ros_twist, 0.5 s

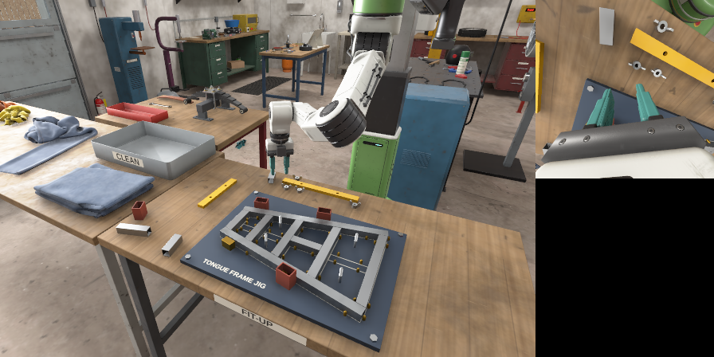R 480 -243 102, 0 0 -100, -59 81 0, 40. Base. Camera 1394 214 658, -76 -42 -50, -48 88 -1

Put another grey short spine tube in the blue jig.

twist: {linear: {x: -0.134, y: -0.114, z: -0.026}, angular: {x: -0.01, y: 0.01, z: -0.50}}
gripper: {position: 0.040}
cmd_vel: {linear: {x: 0.000, y: 0.000}, angular: {z: 0.000}}
